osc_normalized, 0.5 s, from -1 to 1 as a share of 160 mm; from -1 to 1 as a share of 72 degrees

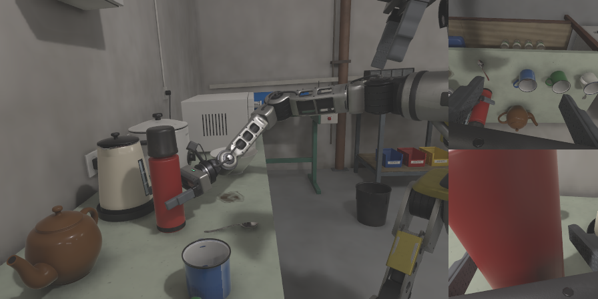R 629 -498 92, 97 -9 -22, -9 -100 0, 110. L 441 -48 395, 25 -21 -94, 82 57 9, 96. Camera 931 154 384, -60 -76 -25, -77 63 -6

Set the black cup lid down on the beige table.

[-0.062, 0.013, 0.155, 0.002, 0.011, -0.132, -1.00, 0.000, 0.000, 0.000, 0.000, 0.000, 0.000, -0.74]
